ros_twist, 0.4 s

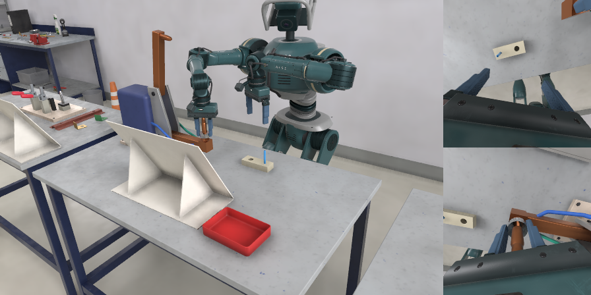R 524 8 129, 0 0 -100, 64 -77 0, 38. L 375 155 198, -1 -1 -100, -23 -97 1, 110. Base. Camera 1266 1132 710, -53 -73 -44, -79 61 -6

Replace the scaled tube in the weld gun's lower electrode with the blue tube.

right_twist: {linear: {x: -0.001, y: -0.002, z: -0.002}, angular: {x: 0.00, y: 0.00, z: -0.47}}
right_gripper: {position: 0.053}
left_twist: {linear: {x: 0.000, y: 0.000, z: 0.000}, angular: {x: 0.00, y: 0.00, z: 0.00}}
left_gripper: {position: 0.110}
cmd_vel: {linear: {x: 0.000, y: 0.000}, angular: {z: 0.000}}
